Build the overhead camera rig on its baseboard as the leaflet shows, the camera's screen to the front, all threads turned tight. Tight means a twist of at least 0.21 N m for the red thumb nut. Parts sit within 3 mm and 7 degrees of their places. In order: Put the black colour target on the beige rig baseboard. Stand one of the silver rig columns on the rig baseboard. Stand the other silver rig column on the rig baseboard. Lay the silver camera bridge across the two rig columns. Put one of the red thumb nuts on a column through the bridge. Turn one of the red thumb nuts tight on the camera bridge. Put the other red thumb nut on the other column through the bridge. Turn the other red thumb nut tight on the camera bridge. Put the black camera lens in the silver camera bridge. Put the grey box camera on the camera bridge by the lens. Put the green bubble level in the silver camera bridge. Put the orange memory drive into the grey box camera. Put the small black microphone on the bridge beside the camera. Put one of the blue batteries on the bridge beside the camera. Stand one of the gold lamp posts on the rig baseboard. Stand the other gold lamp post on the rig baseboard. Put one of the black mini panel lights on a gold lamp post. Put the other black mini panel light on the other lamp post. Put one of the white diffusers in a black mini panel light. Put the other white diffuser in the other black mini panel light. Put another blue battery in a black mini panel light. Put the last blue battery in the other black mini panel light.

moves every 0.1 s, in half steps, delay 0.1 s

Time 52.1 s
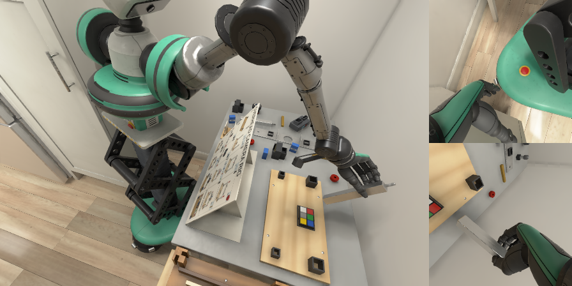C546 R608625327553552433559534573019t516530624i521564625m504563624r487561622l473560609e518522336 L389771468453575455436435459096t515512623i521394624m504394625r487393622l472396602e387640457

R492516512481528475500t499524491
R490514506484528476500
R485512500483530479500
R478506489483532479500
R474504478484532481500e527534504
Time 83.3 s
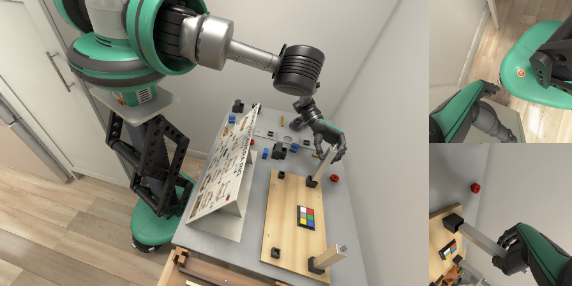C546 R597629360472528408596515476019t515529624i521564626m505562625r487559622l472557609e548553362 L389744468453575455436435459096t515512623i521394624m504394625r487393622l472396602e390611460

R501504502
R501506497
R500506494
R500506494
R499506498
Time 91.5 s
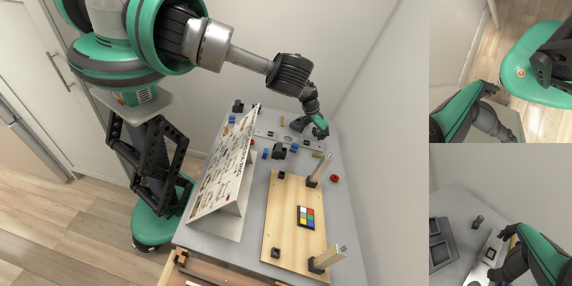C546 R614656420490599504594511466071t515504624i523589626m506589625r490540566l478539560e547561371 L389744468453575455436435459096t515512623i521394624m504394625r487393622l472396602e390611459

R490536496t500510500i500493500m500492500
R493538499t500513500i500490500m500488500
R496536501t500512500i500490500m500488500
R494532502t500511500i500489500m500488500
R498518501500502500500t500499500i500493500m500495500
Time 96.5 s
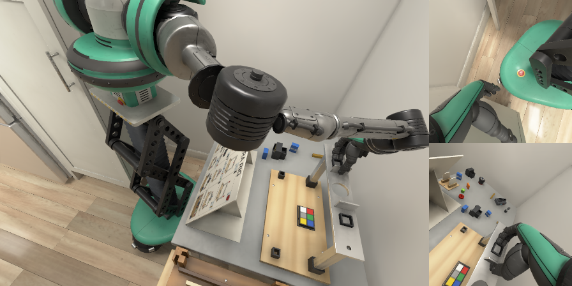C546 R591611342497600491530509595043t515516625i524573625m507574625r490543556l478542551e509542310 L389744468452575455436435459096t515512623i521394624m504394625r487393622l472396602e390611459

R498496501496500501500
hold
hold
hold
R500504506494502502500
R500510511492502501500
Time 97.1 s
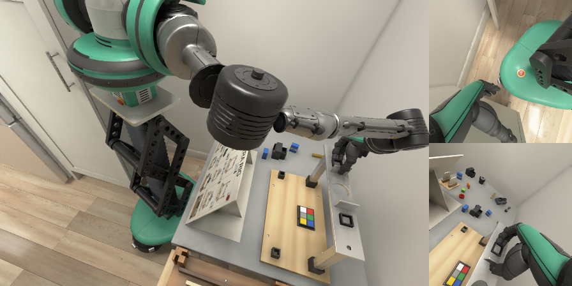C546 R591611342497599491530510595043t515516625i524573625m507574625r490543556l478542551e509542310 L389744468452575455436435459096t515512623i521394624m504394625r487393622l472396602e390611459

R501512508
R500510504496500500500
R501510502
R498512501t503530492
hold
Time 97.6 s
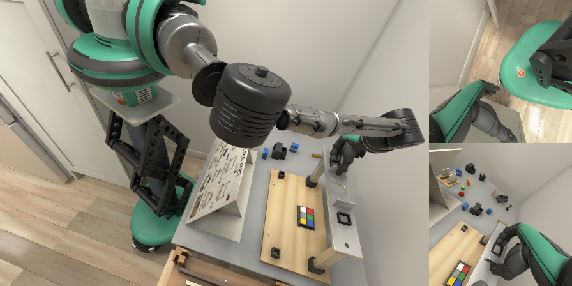C546 R592614343497599488531513594043t515516625i524573625m506573625r490543556l478542551e510542311 L389744468453575455436435459096t515512623i521394624m504394625r487393622l472396602e390611459

hold
Rt503534491i498486497m499486497
Rt503535490i498485497m499486496
Rt503536490
Rt503534490i498484496m500485495
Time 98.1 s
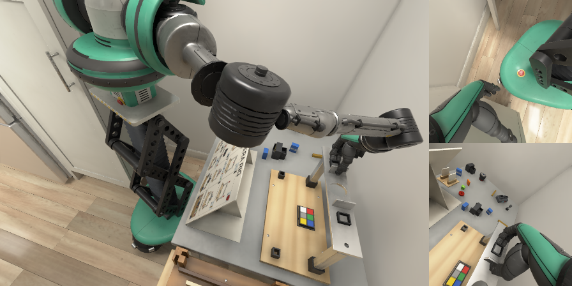C546 R591615343496599487530513594043t515516624i524573625m506573625r490543556l478542551e510542311 L389744468453575455436435459096t515512623i521394624m504394625r487393622l472396602e390611459

Rt503533491
R498496501t503532491i498484496
Rt503531492i499485497m499486496
R500498500500498500500
R503498501500496500500t502530492
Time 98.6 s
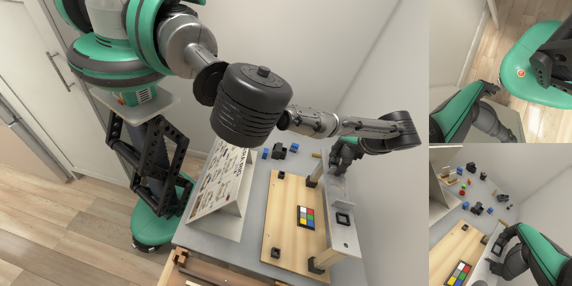C546 R591616343496599487530514594043t516516624i523574626m506574625r490543556l478542551e511542311 L389744468453575455436435459096t515512623i521394624m504394625r487393622l472396602e390611459

R504498500500496500500
R504496499500496500500t502529493i498486497
R502496499500494500500m500487496
hold
R503498501500494500500
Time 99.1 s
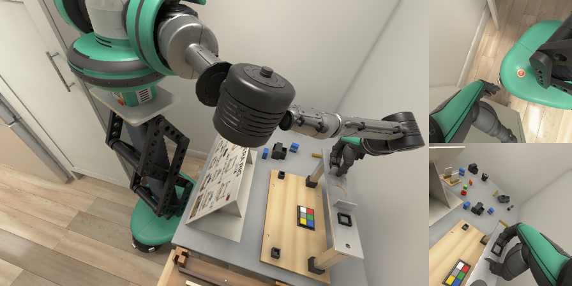C546 R592616343497599487526513596043t516516624i523574626m506574625r490543556l478542551e512542312 L389744468453575455436435459096t515512623i521394624m504394625r487393622l472396602e390611459

hold
R502498499
R500498500498498501500t500530492i499485497m500486496
hold
hold
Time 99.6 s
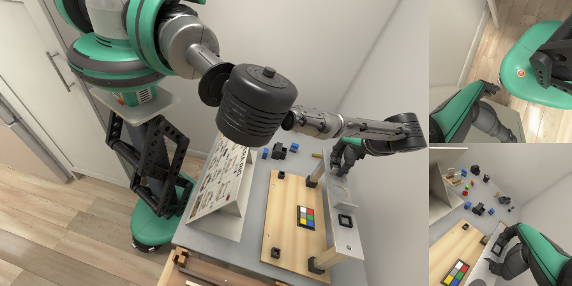C546 R593616343497599488524513596043t517516625i523574626m506574625r490543556l478542551e513543312 L389744468452575455436435459096t515512623i521394624m504394625r487393622l472396602e390611459

hold
R498504501
R498512501498502501500
R496516501t499530492i499485497
R497514503
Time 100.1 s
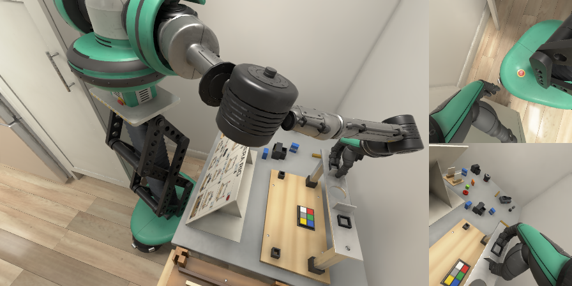C546 R592618343497599488525513596043t517516625i523574626m507574625r490543556l478542551e513543312 L389744468453575455436435459096t515512623i521394624m504394625r487393622l472396602e390611459

R499508503
hold
R498500501498500501500
R500500500
Rt499529492i499486497m499487496
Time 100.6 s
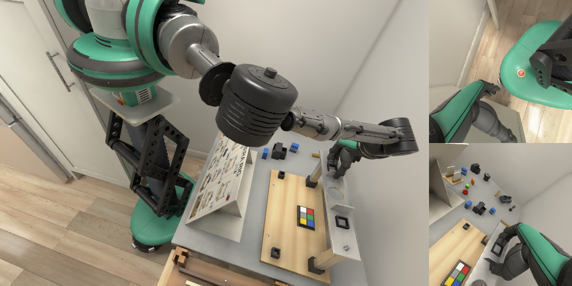C546 R592619343497599488525513596043t516516624i523574626m507574625r490543556l478542551e513543312 L389744468453575455436435459096t515512623i521394624m504394625r487393622l472396602e390611459

hold
R500502500500500500500t499522495i499489498m499490497
R500500500t500508499i500496499m500497499
R500498500t501500500i500501500m501501500
R500498500t500499500i500502500m501502500
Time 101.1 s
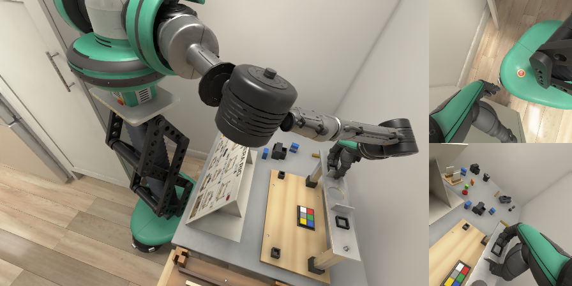C546 R592619343497599489525512596044t516515624i524574625m506574625r490543556l478542551e513543312 L389744468453575455436435459096t515512623i521394624m504394625r487393622l472396602e390611459

Rt500499500i500502500m500502500
Rt499498500i500502500m500502500
Rt499496500i500505500m500505500r500499501l500499501
Rt499494500i500507500m500507500r500500503l500500503
R500496500t499497500r500499505l501498505
R500480500r500497505l500499503
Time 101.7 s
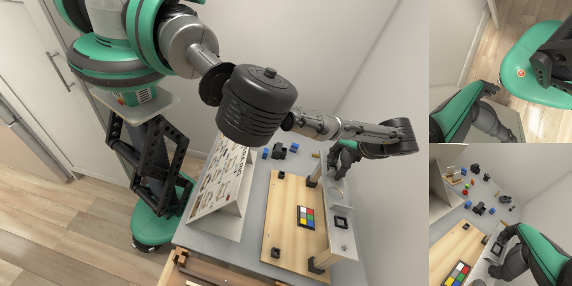C546 R592619343497599488525512596057t516509625i524581626m507581625r490543558l478541553e513543312 L389744468453575455436435459096t515512623i521394624m504394625r487393622l472396602e390611459

R499464503500498500500t500501500r500498506l501498505
R497464514500488500500t500501500r500500503
R496474527501476502500t500504500i500498500m500498500r500500504l501499504
R496488538501466504500t500507500i500497500m500497500r500500502
R495496543501462504500t500502500i500498500m500498500r500499502
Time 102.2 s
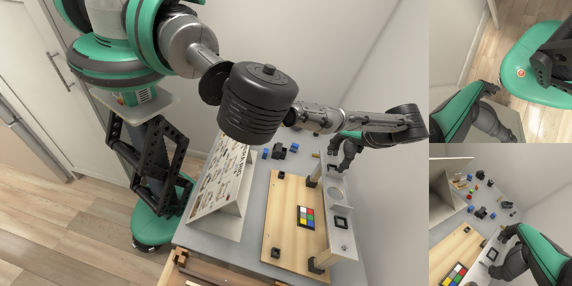C546 R591612348498599488511512599055t515512625i524582626m507582625r490541565l479539559e515542313 L389744468453575455436435459096t515512623i521394624m504394625r487393622l472396602e390611459

R496502545501460502500t500506500i500497500m500497500
R494504543501460502500t500499500i500499500m499500500
R494504543501460502500i500500499
R494504543501460504500i500501500m500501500
R494502543501460504500
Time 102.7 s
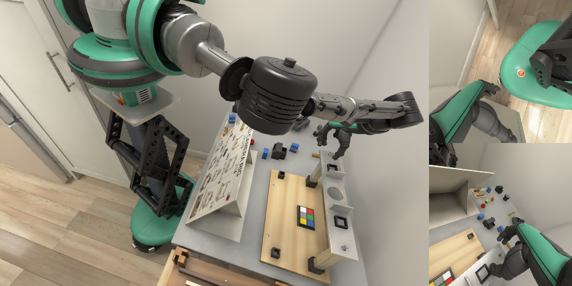C546 R590613358500599488479511597052t515514625i524580625m506580625r490540566l479539560e521542317 L389744468453575455436435459096t515512623i521394624m504394625r487393622l472396602e390611459

R494502543501460502500
R495504543501462502500
R495504543501462502500
R494504543501460504500
R493504542501460504500
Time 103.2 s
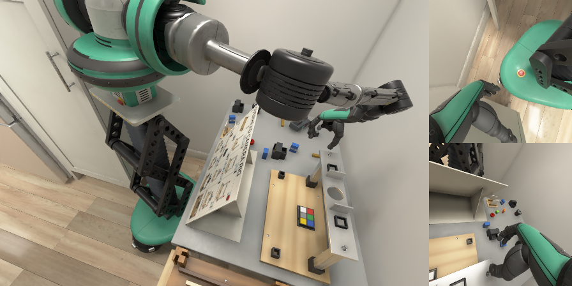C546 R589614369502599490446509584053t515513625i524581626m506581625r490540566l479539560e530541325 L389744468453575455436435459096t515512623i521394624m504394625r487393622l472396602e390611459

R491504542501460502500
R489506543501460502500
R487510544501460502500
R482516542501462502500
R478520541501462502500
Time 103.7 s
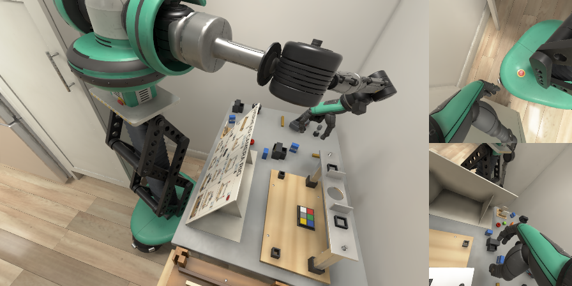C546 R586616381503600492418507557053t515513625i524581626m506581625r490540566l479539560e539541336 L389744468453575455436435459096t515512623i521394624m504394625r487393622l472396602e390611459

R473524541501460504500
R468530543501460504500
R463534543503460501500
R461536542503460501500
R458538540501460502500e518500534
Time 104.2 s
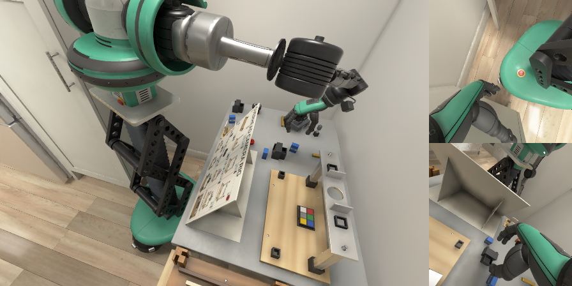C546 R577624391503600495403505525053t515513625i524581626m506581625r490540566l479539560e543542343 L389744468453575455436435459096t515512623i521394624m504394625r487393622l472396602e390611459

R456540541501462502500
R457540543501462502500
R456542541501460504500
R458542540501460504500
R458540540503460501500
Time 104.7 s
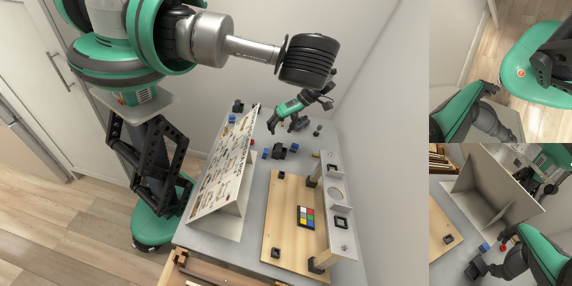C546 R567634401502600497400502493053t515513625i524581626m506581625r490540566l479539560e546544351 L389744468453575455436435459096t515512623i521394624m504394625r487393622l472396602e390611459

R456540541503460501500
R454540542501462502500
R456542541501462502500e510512556
R456542541501460502500 Le503500503
R459542542501460502500
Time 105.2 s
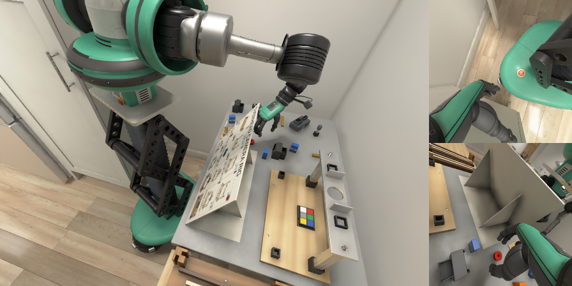C546 R556645411502600498409501459053t515513625i524581626m506581625r490540566l479539560e549547364 L389744468453575455436435458096t515512623i521394624m504394625r487393622l472396602e391611460

R460548540501462502500
R464552534503468501500
R475550523503478501500
R485544512501488502500
R495526504
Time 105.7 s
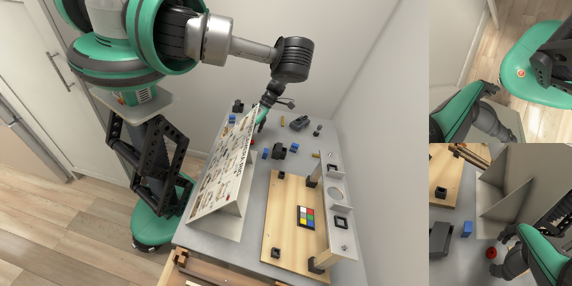C546 R547658419500600500423500436053t515513625i524581626m506581625r490540566l479539560e549554378 L389744468453575455436435459096t515512623i521394624m504394625r487393622l472396602e391611460

hold
hold
hold
R500500500
hold
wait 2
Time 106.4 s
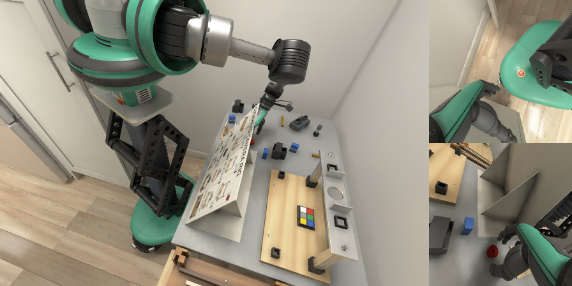C546 R547660420500600500424500436053t515513625i524581626m506581625r490540566l479539560e549556380 L389744468453575455436435459096t515512623i521394624m504394625r487393622l472396602e391611460

R493516494t500506500i500494500m500494500
R489532489t500511500i500489500m500489500
R490542491t500512500i500488500m500488500e495518515
R497538497t500511500i500487500m500488500 Le500500500
R498524501t500510500i500494500m500495500
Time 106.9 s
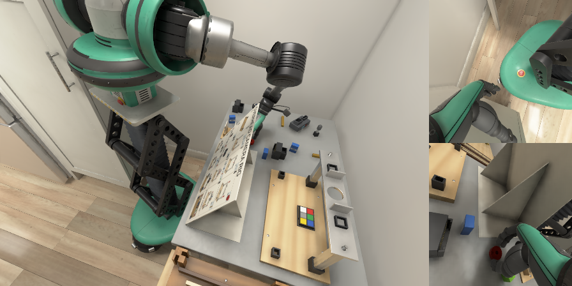C546 R545666418500600500424500436032t515523625i524570626m506570625r490540566l479539560e548559381 L389744468453575455436435459096t515512623i521394624m504394625r487393622l472396602e390611459

Rt500504500i500494500m500495500
Rt500507498i499495499m500497499
Rt502521493i498487496m499490496r500500497l500501498 L500500500
Rt504534486i497482493m499485493l501500497
Rt504532487r500500497
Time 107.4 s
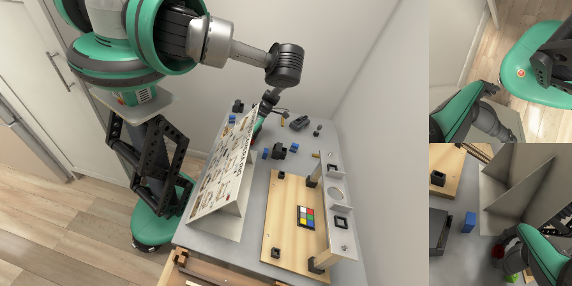C546 R545668418500600500424500436023t515527624i524565626m506564625r490540565l479539559e547560383 L389744468453575455436435458096t515512623i521394624m504394625r487393622l472396602e391611460

R500500500t504532487i497481494m500485494r500500497l501501497
Rr500500497l501500497
Rt504531488m500486494
Rt503529489i498482494r500500497l500500498
Rt503526490i498483494m499488495l500500498
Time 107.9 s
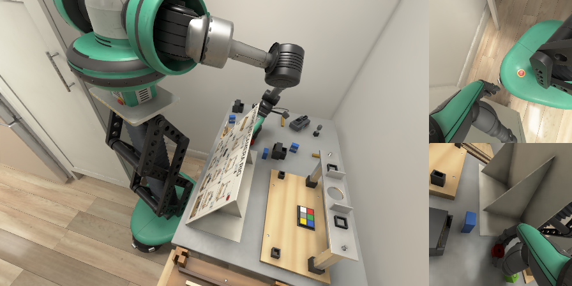C546 R545668418500600500424500436022t515528624i523566626m507564625r490540560l479539554e547560383 L389744468453575455436435459096t515512623i521394624m504394625r487393622l472396602e391611460

Rt503524492i498485495m499489496r500501497
Rt502522493i498486496m499490497l500501498
Rt502521493m500491497
R500488500i498487496r499501499
R500468500t502520494m500492496l500501499
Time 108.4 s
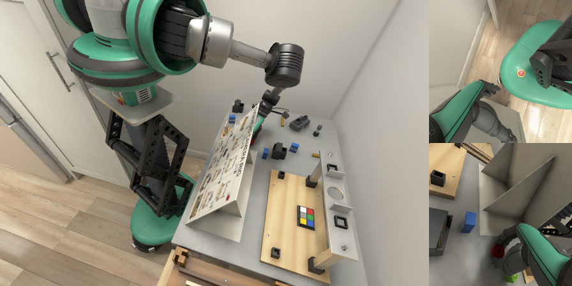C546 R545668418500600500424500436022t515528624i524565626m506564625r490541557l479541552e547560383 L389744468453575455436435459096t515512623i521394624m504394625r487393622l472396602e391611460

R500444500t502519494r500501499
R501424502t503520494r500501499
R500410515503502497500t503521494m499491497r500502499
R496402538505506491500t503524492i498486495m499490496e509450475
R494412565510514487500t503525492i498485495e507456497
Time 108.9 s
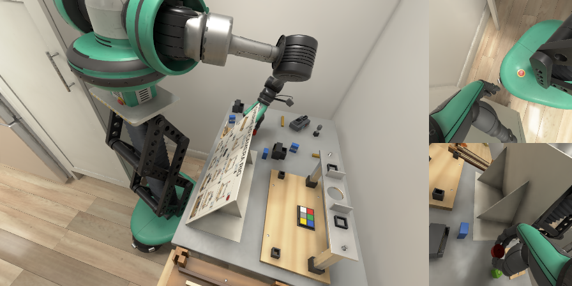C546 R545648422503600502423504437022t515527624i524565626m506563625r490543556l478541551e550549375 L389744468453575455436435459096t515512623i521394624m504394625r487393622l472396602e391611460

R492432589512520482500 Le501500502
R494448599515524479500
R499452601518528480500
R502454592519530482500
R506452579519532484500
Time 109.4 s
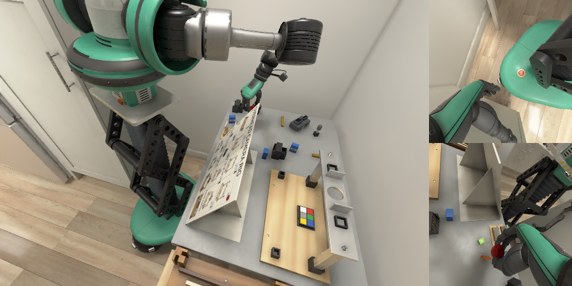C546 R545634446522597512413525457022t515527624i525565626m506563625r490543556l478541551e551543381 L389744468452575455436435459096t515512623i521394624m504394625r487393622l472396602e391611460

R510452567518534486500
R512450558518536491500
R517452549519538493500
R522454539517538493500e501478491
R525456531515538494500
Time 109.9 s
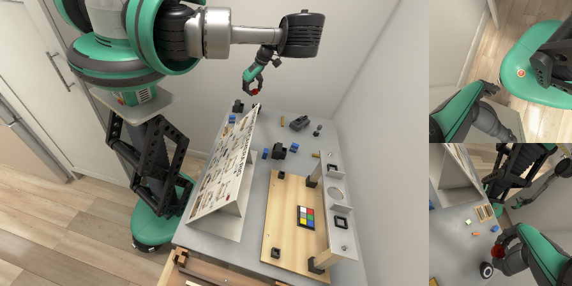C546 R549622460535592517408537491022t515527624i525565626m506563625r490543556l478541551e551539381 L389744468452575455436435459096t515512623i521394624m504394625r487393622l472396602e391611460

R527458524516538496500
R529462519514538499500
R531462513514538499500
R535464506513540499500
R535466501513540499500
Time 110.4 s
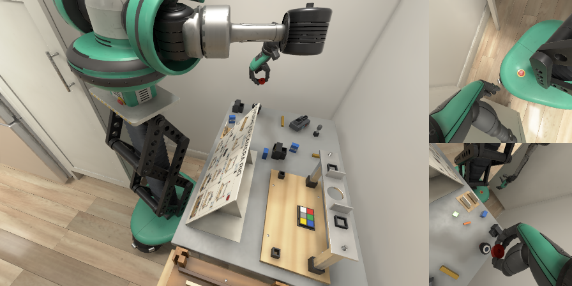C546 R557612465543589514412538527022t515527624i525565626m506563625r490543556l478541551e551536375 L389744468453575455436435459096t515512623i521394624m504394625r487393622l472396602e391611460

R537468496512540502500
R538470492512538502500
R540472486512538502500e496490467
R540474482510540504500e496490467
R541476477510540504500e495494465
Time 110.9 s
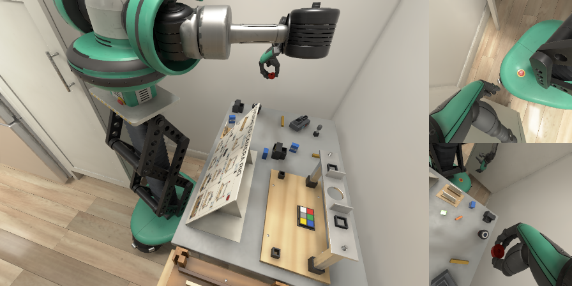C546 R566605463545589508425533557022t515527624i525565626m506563625r490543556l478541551e550535369 L389744468453575455436435459096t515512623i521394624m504394625r487393622l472396602e391611460

R542480475510540504500
R542482470510540504500
R541482469509540505500
R539484463509540505500
R540486460509540505500
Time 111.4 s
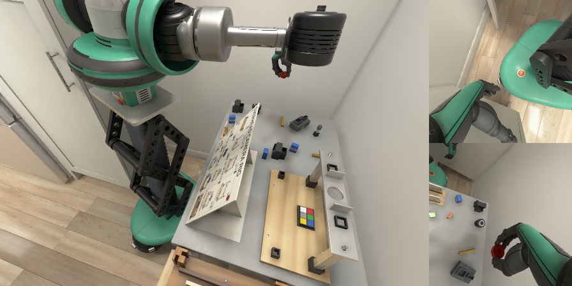C546 R577600455542591499449524582022t515527624i525565626m506563625r490543556l478541551e549534359 L389744468452575455436435459096t515512623i521394624m504394625r487393622l472396602e391611460

R541488456509540505500t504524492i496485495m500491497
R541490451507538506500
R539492448507538508500
R539494446509540507500
R536496445509540505500
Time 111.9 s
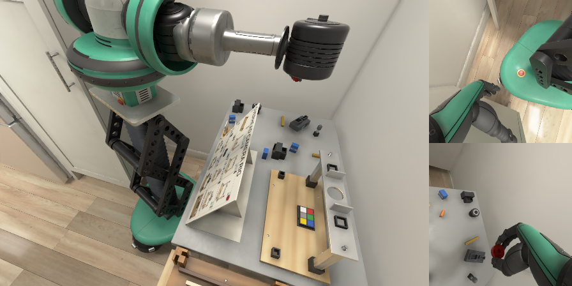C546 R587598443535593492479516597022t516527624i523565626m506563625r490543556l478541551e546536349 L389744468453575455436435459096t515512623i521394624m504394625r487393622l472396602e391611460

R535496443507540506500
R534496439507540508500
R532498435507540508500t502525492i499484495
R524500447504532505500
hold
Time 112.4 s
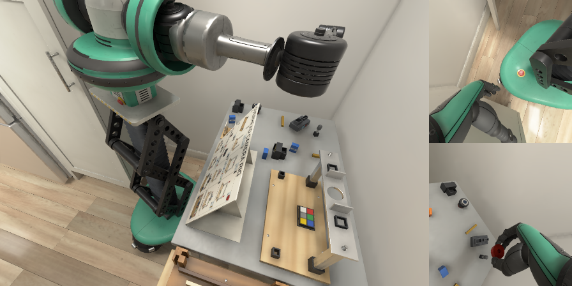C546 R595597428526596488514509599022t516527624i523565626m506563625r490543556l478541551e540538338 L389744468453575455436435459096t515512623i521394624m504394625r487393622l472396602e391611460

R502500495500504500500
Rt501524492i497485495m500492497
hold
R505498485501508502500t502522493m501493497
R515500455504524505500
